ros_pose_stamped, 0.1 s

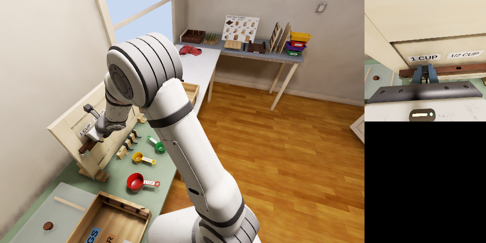R 546 413 283, 41 66 -63, 85 -53 0, 15. Base. Camera 2 131 838, 67 -17 -72, -24 -97 0
pose: {position: {x: 0.5458, y: 0.4130, z: 0.2832}, orientation: {x: -0.789, y: -0.439, z: -0.375, w: 0.210}}
gripper: {position: 0.0147}
base: {forward: 0.0000, left: 0.0000, turn_left: 0.000}

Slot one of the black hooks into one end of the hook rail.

pose: {position: {x: 0.5460, y: 0.4131, z: 0.2769}, orientation: {x: -0.790, y: -0.439, z: -0.374, w: 0.210}}
gripper: {position: 0.0003}
base: {forward: -0.0003, left: 0.0000, turn_left: 0.000}
